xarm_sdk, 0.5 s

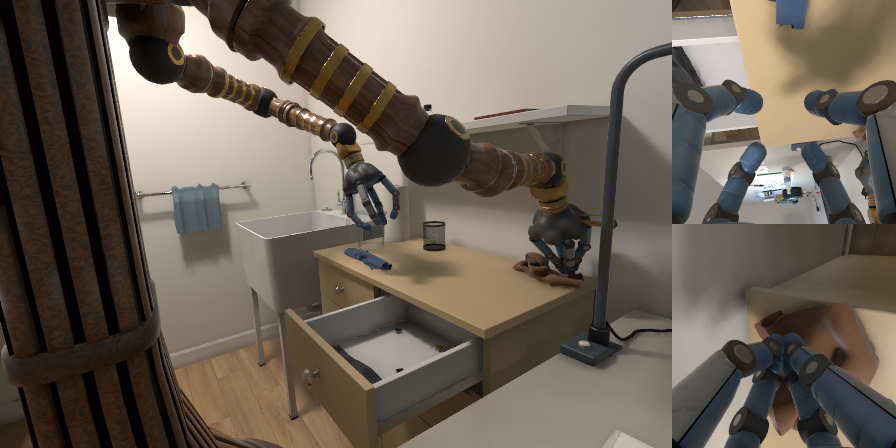R 925 -341 187, 43 -1 -90, -63 71 -31, 0, tips 0 -9 181, 10 0 184, -1 10 184, -11 0 184. L 597 18 316, 12 -43 -90, 75 64 -20, 60, tips 0 39 179, 40 0 179, 0 -40 178, -40 0 179. Base. Camera 0 -781 494, 48 86 -18, 86 -50 -7
right.set_servo_cartesian([924.8, -341.4, 187.4, -161.3, 17.5, -132.4])
right.set_gripper_position(0)
right.move_thumb(0.0, -9.4, 181.5)
right.move_index(9.8, 0.2, 183.6)
right.move_middle(-0.6, 9.5, 183.6)
right.move_ring(-10.6, -0.4, 183.9)
left.set_servo_cartesian([597.5, 17.9, 316.0, -167.4, 23.3, 135.5])
left.set_gripper_position(261)
left.move_thumb(0.0, 39.5, 178.8)
left.move_index(40.1, -0.2, 178.6)
left.move_middle(-0.1, -40.1, 178.4)
left.move_ring(-39.9, -0.1, 178.6)
base.move(0.0, 0.0, 0.0)

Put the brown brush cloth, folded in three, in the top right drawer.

right.set_servo_cartesian([912.6, -338.1, 206.7, -158.0, 20.4, -131.4])
right.move_thumb(0.0, -5.4, 178.5)
right.move_index(5.8, 0.2, 178.6)
right.move_middle(0.4, 5.6, 178.6)
right.move_ring(-5.6, -0.3, 179.0)
left.set_servo_cartesian([597.6, 18.0, 315.8, -167.4, 23.3, 135.5])
left.move_index(40.2, -0.2, 178.5)
left.move_middle(-0.1, -40.2, 178.4)
left.move_ring(-40.0, -0.1, 178.5)
